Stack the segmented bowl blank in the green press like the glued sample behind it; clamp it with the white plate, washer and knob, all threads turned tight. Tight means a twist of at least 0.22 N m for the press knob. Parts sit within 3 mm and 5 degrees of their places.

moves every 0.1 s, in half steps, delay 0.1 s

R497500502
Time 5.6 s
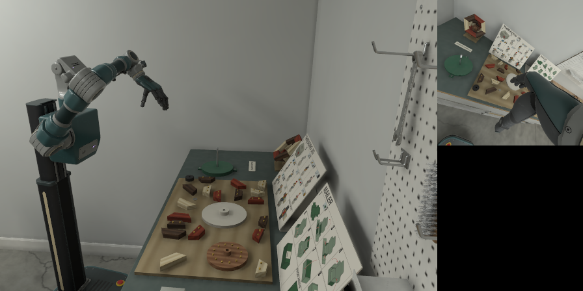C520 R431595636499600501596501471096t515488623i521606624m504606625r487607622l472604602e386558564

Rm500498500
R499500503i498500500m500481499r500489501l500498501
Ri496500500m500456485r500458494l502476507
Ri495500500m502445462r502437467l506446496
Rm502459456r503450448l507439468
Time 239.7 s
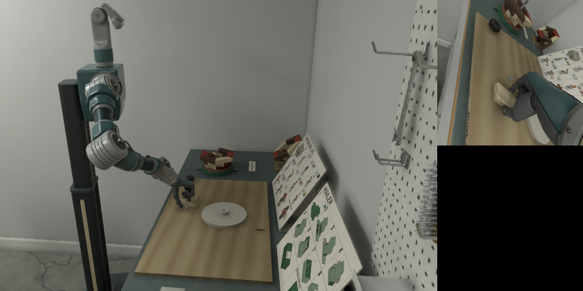C520 R465689584515598488563500577017t515525624i515569625m507544572r490540564l479540558e416597507

R499470506500498500500m500500497r500500497
R500452519500494500500m500500497r500500497l500500498
R503442536500490500500m500500497r500500497l500500498
R507450561500486500500
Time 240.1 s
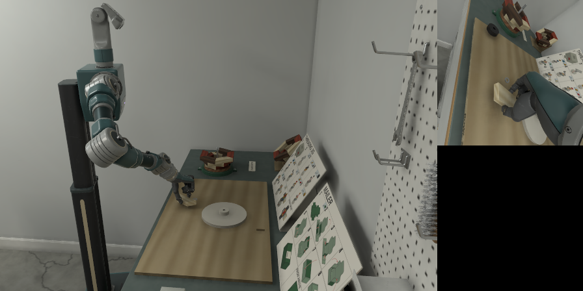C520 R466683585515598488562500579017t515525624i515568625m507544568r490540561l479540555e417594506

R511464585500480500500m500500497r500501497l500501498
R512474599499478498500
R512478603499476498500m500500497l500501498
R511482601500474500500e568532557
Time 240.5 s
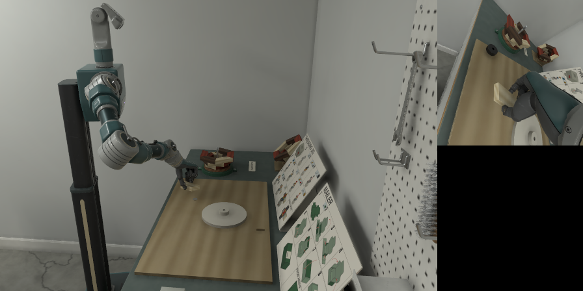C520 R468674602517598490551500586017t515525624i515568625m507544565r490541558l478540553e426600511

R513482600500474500500t502516496m500501498r500501499l500501499
R513480600500474500500
R510482600500474500500
R511482601502472499500r499501499
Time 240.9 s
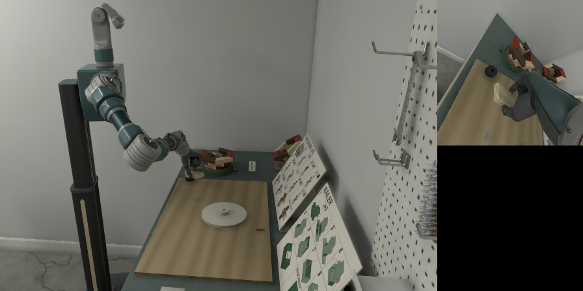C520 R472671624518598493533500595017t515525624i515568625m507545562r490541557l478541551e441607525

R511482601502472499500
R512480599500472500500
R512480599500472500500e562486584
R513482600502472499500
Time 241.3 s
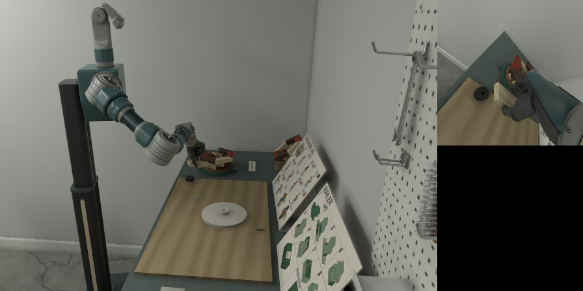C520 R475667646519598498512500599017t515525624i515568625m507545562r489542556l478542551e455609543

R511482601502472499500
R510482600500472500500
R512482599499476498500
R514484599501478497500
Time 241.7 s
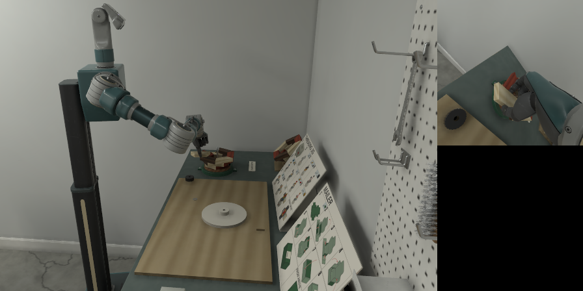C520 R479663668519598502490500600017t515525624i515568625m507545562r489542556l478542551e466605563

R517488600502476499500
R525494597500476500500
R531500591500476500500
R536510577502478499500
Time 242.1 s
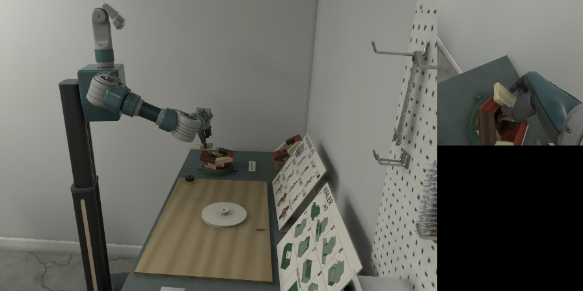C520 R484661689519598505473500596017t515525624i515568625m507545562r489542556l478542551e470602585

R536518558502484499500
R526522531501490497500
R515522509501494497500
R506514499
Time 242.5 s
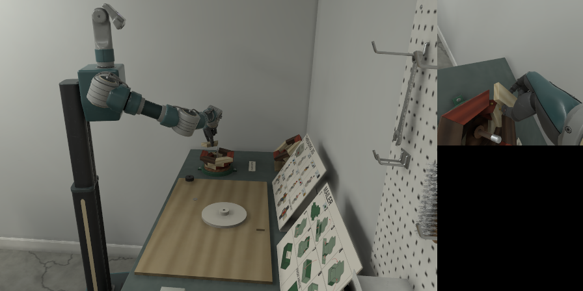C520 R491665702518598508461499592017t515525624i515568625m507545562r489542556l478542551e467603602

hold
hold
hold
hold
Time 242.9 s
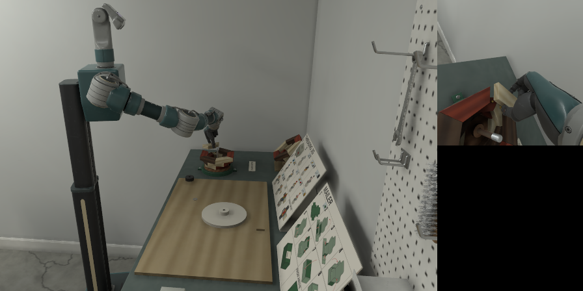C520 R492666702518598509460499592017t515525624i515568625m507545562r489542556l478542551e466605603

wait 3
R498504497499498503500
R497510495499496503500
R498514497
R498516497
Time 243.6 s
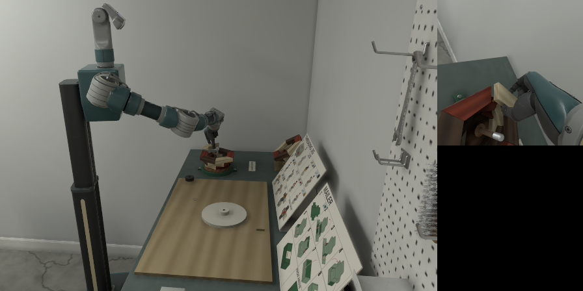C520 R492668702517598509459499591017t515525624i515568625m507545562r489542556l478542551e466605603

R498514497
R498512497
R499508498
R499506498
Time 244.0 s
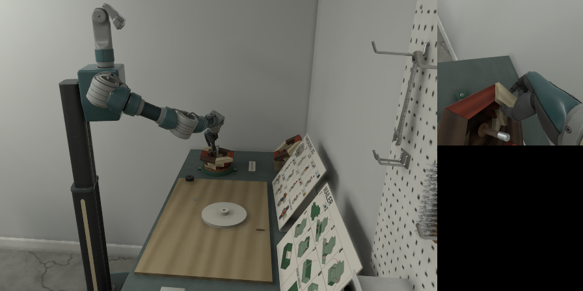C520 R492671701517598509458499591017t515525624i515568625m507545562r489542556l478542551e465607603

R497506499
R497506499
R497508499
R497508499
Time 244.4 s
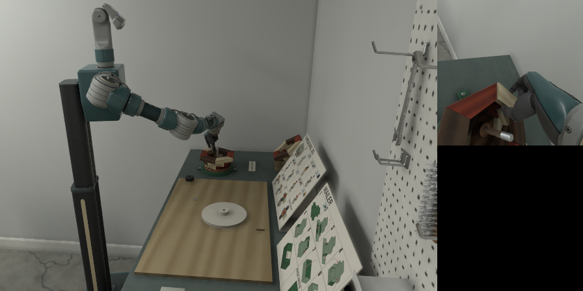C520 R493673701517598509458499591017t515525624i515568625m507545562r489542556l478542551e465608603

R497508499
R497504499
hold
hold
